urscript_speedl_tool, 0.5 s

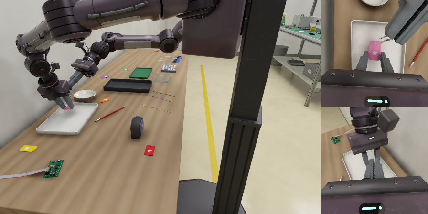R -376 326 841, -47 51 -72, -84 0 54, 2. L -391 410 796, 19 92 33, 98 -15 -14, 30. Base. Camera 456, 0 46 89, 100 -1 0

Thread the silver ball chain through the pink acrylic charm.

speedl(in_tool([0.000, 0.000, 0.000, 0.00, 0.00, 0.00]), a=5) # right
rq_move(242) # right
speedl(in_tool([0.000, 0.000, 0.000, 0.00, 0.00, 0.00]), a=5) # left
rq_move(191) # left
set_base([0.000, 0.000, 0.000])
